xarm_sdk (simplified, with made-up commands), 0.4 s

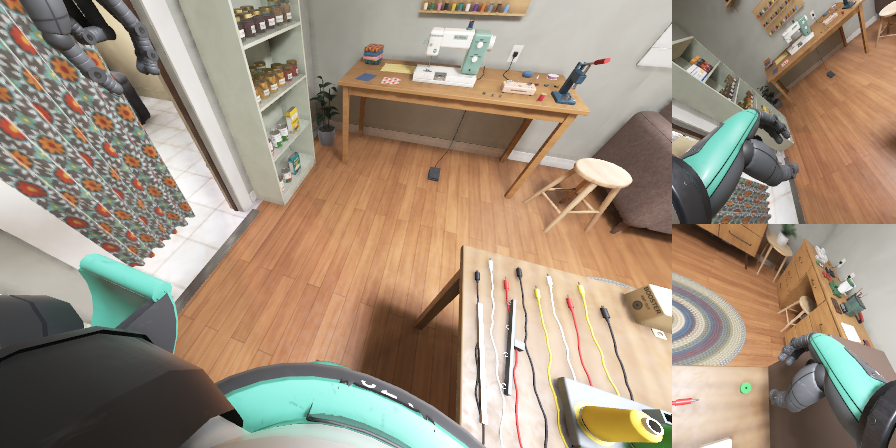R -73 -816 199, 0 1 -100, -50 -87 -1, 47, tips 15 16 125, 24 78 125, 6 78 126, -10 40 66, -21 39 59. L 318 398 548, 14 0 -99, -99 0 -14, 40, tips 15 -19 125, 24 -74 126, 6 -74 125, -10 -40 66, -21 -40 59. Base. Head 20 48. Camera 93 27 643, 59 23 -77, 34 -94 -2
right.set_servo_cartesian([-73.0, -815.5, 199.0, -179.5, 0.0, -29.7])
right.set_gripper_position(416)
right.move_thumb(14.7, 15.7, 124.5)
right.move_index(24.0, 77.6, 125.2)
right.move_middle(6.5, 77.8, 125.7)
right.move_ring(-10.2, 40.4, 66.1)
right.move_little(-21.1, 39.1, 59.3)
left.set_servo_cartesian([318.0, 398.1, 547.8, -172.2, 0.0, -90.3])
left.set_gripper_position(352)
left.move_thumb(15.1, -19.2, 124.6)
left.move_index(23.7, -74.1, 125.6)
left.move_middle(5.7, -73.9, 125.4)
left.move_ring(-10.2, -40.1, 65.8)
left.move_little(-21.2, -39.5, 59.1)
base.move(0.0, 0.0, 0.0)
head.move(20.0, 48.0)

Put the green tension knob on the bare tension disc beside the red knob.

right.set_servo_cartesian([-72.3, -815.3, 144.3, -179.6, -0.1, -29.7])
right.set_gripper_position(418)
right.move_thumb(14.5, 15.5, 124.5)
right.move_index(23.2, 78.2, 125.2)
right.move_middle(6.5, 78.0, 125.7)
right.move_ring(-10.3, 40.5, 65.4)
right.move_little(-20.6, 38.9, 59.1)
left.set_servo_cartesian([318.2, 398.3, 547.7, -172.2, 0.0, -90.3])
left.set_gripper_position(353)
left.move_thumb(15.6, -19.2, 124.6)
left.move_index(23.8, -74.8, 125.6)
left.move_middle(5.7, -74.0, 125.4)
left.move_ring(-10.2, -40.0, 65.8)
left.move_little(-20.8, -39.6, 59.2)
base.move(0.1, 0.0, 0.0)
